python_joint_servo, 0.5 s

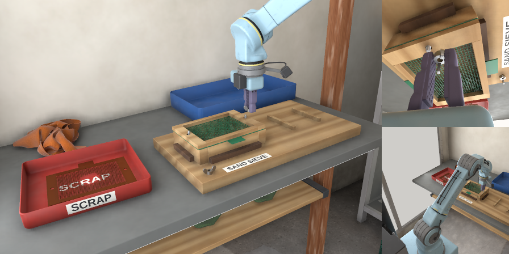R joints 6 45 16 81 -32 66 -88, 654 31 920, -1 0 -100, -99 13 1, 12. Torso joints 492. Camera 3 541 1230, 82 -41 -40, -48 -88 -7
arm.servo_j([0.112, 0.787, 0.281, 1.416, -0.551, 1.152, -1.530])
arm.gripper.move(0.012)
torso.move(0.492)

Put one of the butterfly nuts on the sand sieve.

arm.servo_j([0.101, 0.825, 0.276, 1.337, -0.566, 1.195, -1.552])
arm.gripper.move(0.000)
